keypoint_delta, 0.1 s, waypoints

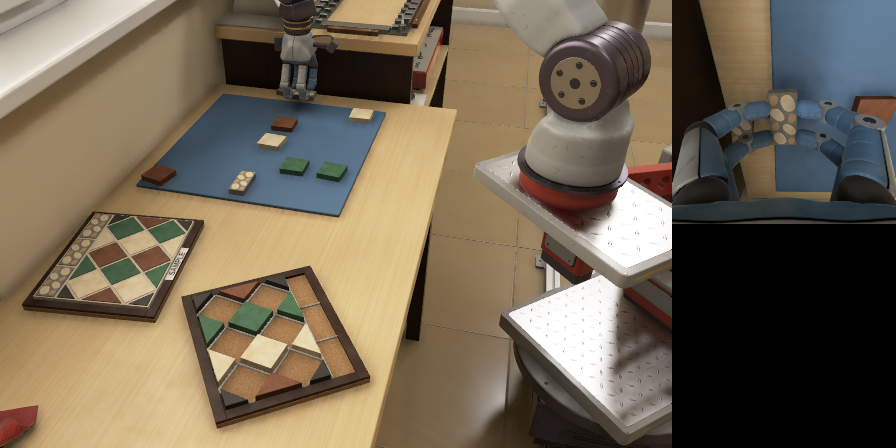R -84 637 1382, 1 100 0, -22 0 -98, 24, tips 18 -21 130, 18 19 130, -18 20 130, -18 -20 131. Base. Camera 670, 0 59 81, 100 0 0

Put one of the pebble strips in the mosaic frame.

R505476451498500485500500516t500503499i500495498m500495498r500506498 B500500500
